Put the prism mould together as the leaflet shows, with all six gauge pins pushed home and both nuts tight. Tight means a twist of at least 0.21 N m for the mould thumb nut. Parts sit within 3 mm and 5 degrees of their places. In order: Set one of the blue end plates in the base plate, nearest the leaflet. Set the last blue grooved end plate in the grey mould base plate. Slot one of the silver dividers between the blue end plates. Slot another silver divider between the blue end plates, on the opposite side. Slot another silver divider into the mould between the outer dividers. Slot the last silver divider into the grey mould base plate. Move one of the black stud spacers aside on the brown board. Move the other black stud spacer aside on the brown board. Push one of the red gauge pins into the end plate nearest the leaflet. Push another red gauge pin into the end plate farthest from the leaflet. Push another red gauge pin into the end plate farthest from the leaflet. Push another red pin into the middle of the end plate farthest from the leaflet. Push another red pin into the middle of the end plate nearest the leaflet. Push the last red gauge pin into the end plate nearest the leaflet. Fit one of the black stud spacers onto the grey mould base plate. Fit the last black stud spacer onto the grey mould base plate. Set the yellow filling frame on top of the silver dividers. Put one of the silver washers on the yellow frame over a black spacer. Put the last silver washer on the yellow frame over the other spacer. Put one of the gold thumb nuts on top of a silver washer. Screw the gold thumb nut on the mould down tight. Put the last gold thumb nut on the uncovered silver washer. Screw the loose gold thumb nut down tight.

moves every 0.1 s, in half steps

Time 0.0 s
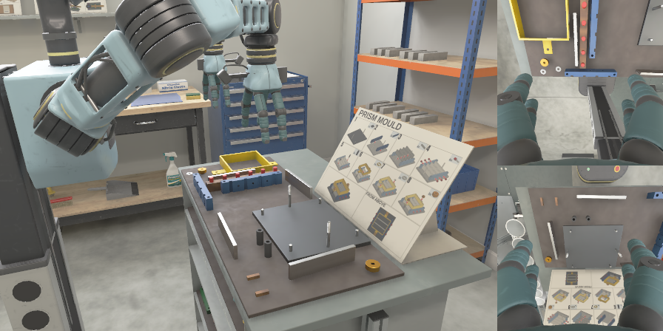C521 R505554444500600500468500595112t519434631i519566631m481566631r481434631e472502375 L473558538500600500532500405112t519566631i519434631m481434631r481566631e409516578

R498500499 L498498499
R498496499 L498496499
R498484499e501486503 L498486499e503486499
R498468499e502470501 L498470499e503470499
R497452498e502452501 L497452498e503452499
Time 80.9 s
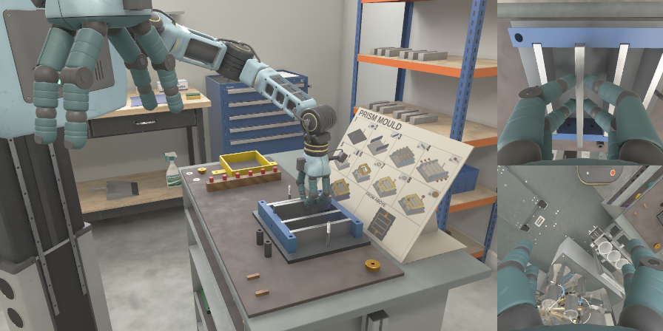C521 R467520340500600500546500589112t519434631i519566631m481566631r481434631e394470314 L538614476496600503531504405003t519509630i519490631m481490631r481510631e488527516

L500514496t500475485m500537472r500468479
L500516496
L499516497
L500516496
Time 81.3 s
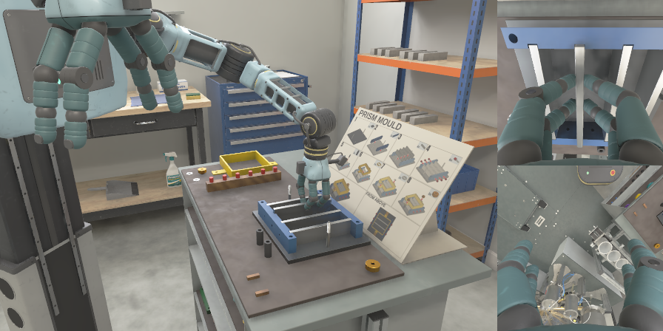C521 R467520340500600500546500589112t519434631i519566631m481566631r481434631e394470314 L538617476496600503531504405003t519509630i519490631m481490631r481510631e489528515

L500516496
L500514496
L500514496
L500512496
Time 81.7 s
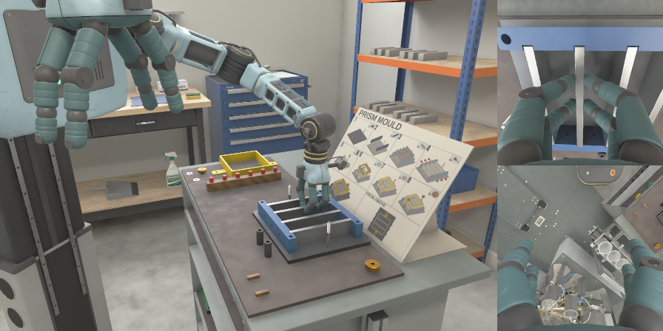C521 R467520340500600500546500589112t519434631i519566631m481566631r481434631e394470314 L538619476496600503531504405003t519509630i519490631m481490631r481510631e489529514

hold
hold
hold
Lt500482491i500527484m500528483r500476487
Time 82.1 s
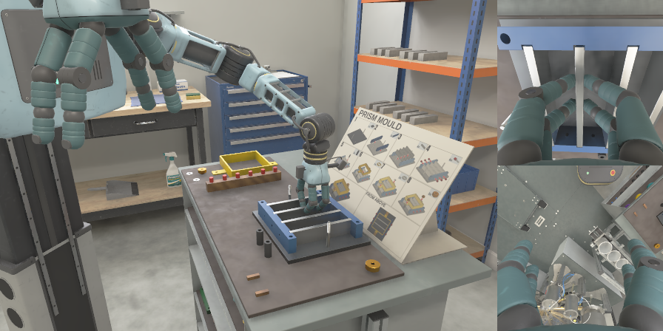C521 R466520340500600500546500589112t519434631i519566631m481566631r481434631e394470314 L538619476497600503531504405003t519509630i519490631m481490631r481510631e489529514

L502506497t500495498i500508497m500509496r500493497
L500500496t500501500i500499500m500499500r500501500
L500490496t500503500i500497500m500497500r500503500
L499470494499506502500t500505500i500495500m500494500r500506500
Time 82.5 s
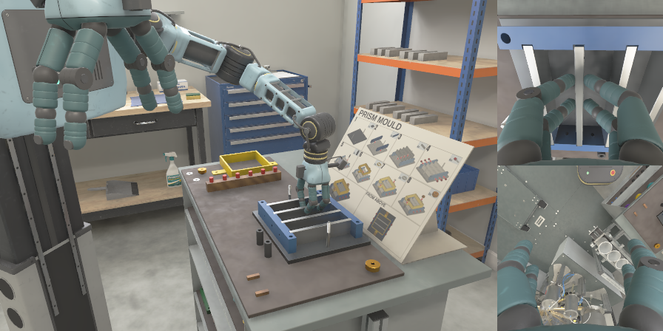C521 R467520340500600500546500589112t519434631i519566631m481566631r481434631e394470314 L538619476496600503531504405009t519512630i519486631m481487632r481512631e489529514

L493452489500516500500t500513500i500489499m500488499r500512499
L479450473499542502500t500510501i500490500m500490499r500510500
L463464454499570502500i500494500m500494500
L453480436496596502500
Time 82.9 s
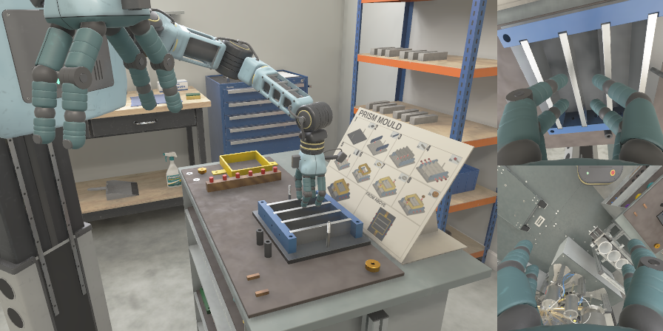C521 R466520340500600500546500589112t519434631i519566631m481566631r481434631e394470314 L534611472497600503507503400029t519522631i519477631m481477631r481522631e488526517

L446492427496610502500r500501500
L444500423496618502500m500501500
L441502421496620502500
L439502423496622502500
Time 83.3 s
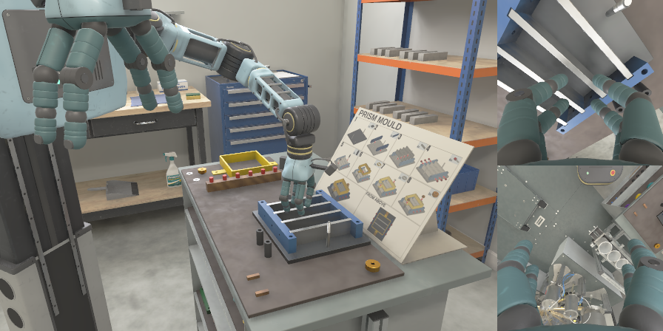C521 R467520340500600500546500589112t519434631i519566631m481566631r481434631e394470314 L525610460498600502446501416029t519522631i519477631m481477631r481523631e489527515

L438502422496622502500
L441504421496622502500
L441504421496622502500
L441504421497622501500e509500485
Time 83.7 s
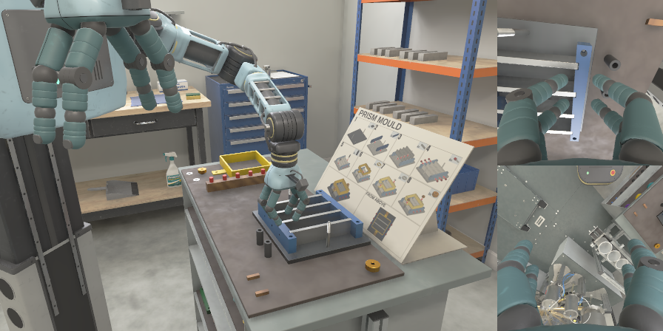C521 R466520340500600500546500589112t519434631i519566631m481566631r481434631e394470314 L515610448499600502405500468029t519522631i519477631m481478631r481523631e491529511

L442506422497622501500
L445512426497614501500
L449520434497604501500
L463532449498578499500
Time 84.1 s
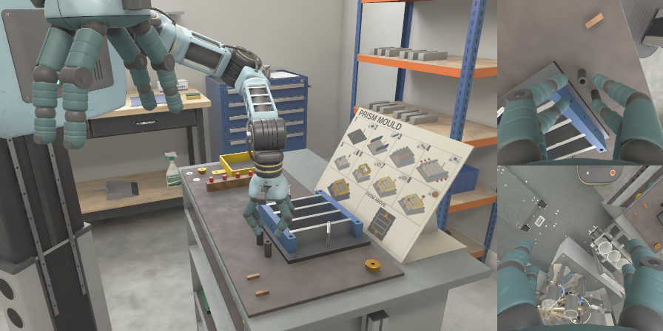C521 R467520340500600500546500589112t519434631i519566631m481566631r481434631e394470314 L506612437500600501404500529029t519522631i519477631m481478631r481523631e494531504

L476540466498552499500
L490534482
hold
L500510496
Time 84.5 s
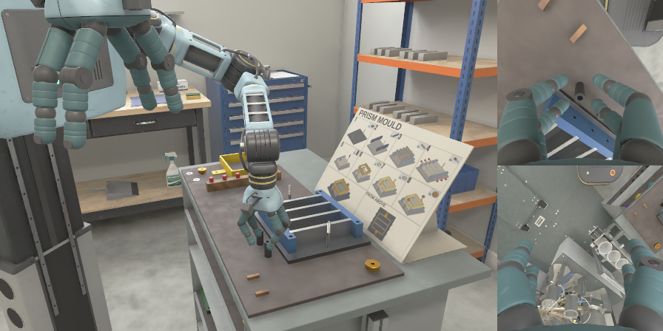C521 R467520340500600500546500589112t519434631i519566631m481566631r481434631e394470314 L504616434500600500411500545029t519522631i519477631m481478631r481523631e494533501

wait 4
L502504497
hold
hold
L504516498502500501500
L504526500
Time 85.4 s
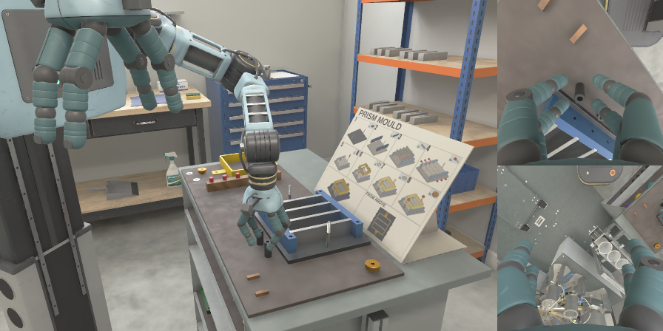C521 R467520340500600500546500589112t519434631i519566631m481566631r481434631e394470314 L504617434500600500410500544029t519522631i519477631m481478631r481523631e494534500

L504536500
L503536499
L502528497
hold
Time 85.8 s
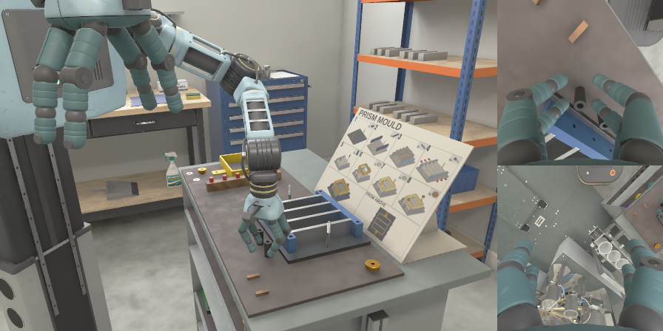C521 R467520340500600500546500589112t519434631i519566631m481566631r481434631e394470314 L504622435500600501410500545029t519522631i519477631m481478631r481523631e493536499

hold
hold
hold
Lm500509500r500493501
Lm500513497r500488497
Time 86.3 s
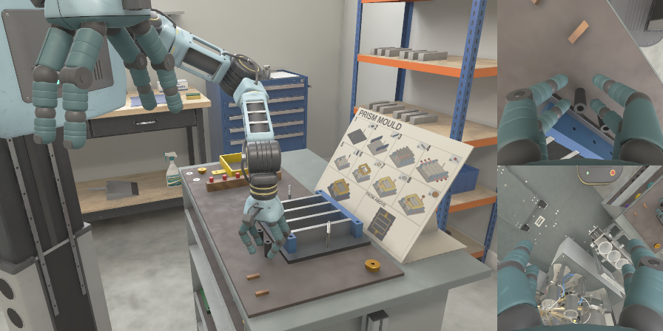C521 R467520340500600500546500589112t519434631i519566631m481566631r481434631e394470314 L504623434500600500410500544029t519522631i519477631m481481631r481520631e493536499

Lm500513496r500487497
Lm500513496r500487496
Lm500514494r500487495
Lr500486494
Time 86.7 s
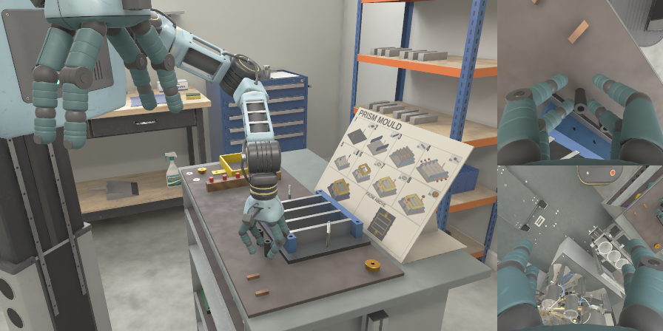C521 R467520340500600500546500589112t519434631i519566631m481566631r481434631e394470314 L504623434500600500410500544029t519522631i519477631m481486630r481515630e493536499

hold
hold
hold
L502484497
L501466494
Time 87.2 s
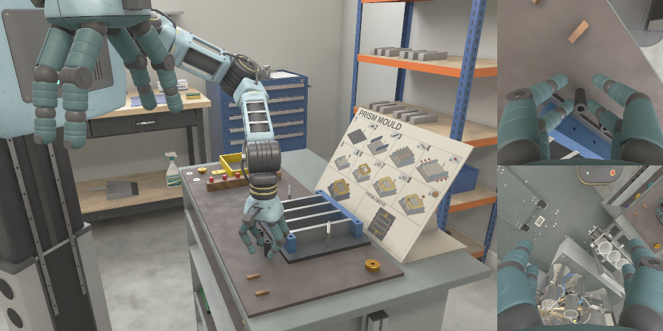C521 R467520340500600500546500589112t519434631i519566631m481566631r481434631e394470314 L504622435500600501410500545029t519522631i519477631m481486630r481515630e493536499

L501458472
L498468450
L498498438
L497530444
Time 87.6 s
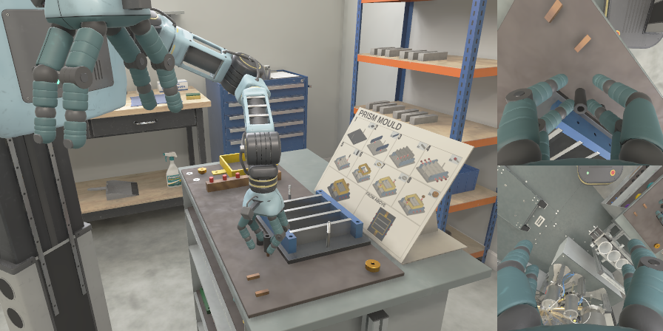C521 R466520340500600500546500589112t519434631i519566631m481566631r481434631e394470314 L504617429500600500410500545029t519522631i519477631m481486630r481515630e495535496

L500544462
L501540479
L501526491
hold
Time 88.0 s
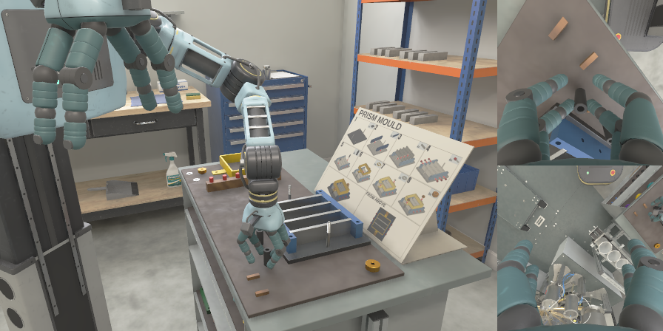C521 R467520340500600500546500589112t519434631i519566631m481566631r481434631e394470314 L504622425500600501410499544029t519522631i519477631m481486630r481515630e495538491

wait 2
L502504497
hold
Lm500507497r500493497
L502502497m500501500r500501500
L502498497t500502500i500498500m500498500r500502500
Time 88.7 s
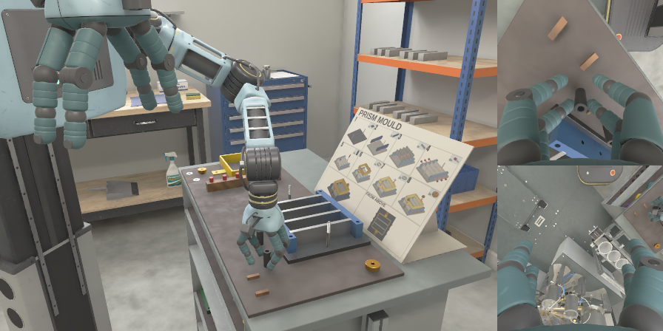C521 R467520340500600500546500589112t519434631i519566631m481566631r481434631e394470314 L504623425500600500410500544029t519522631i519477631m481485630r481517630e494538491

L502492497m500497500r500502500
L501478498t500501500i500499500
L502460501
L498450522502492501500m500494500r500505500
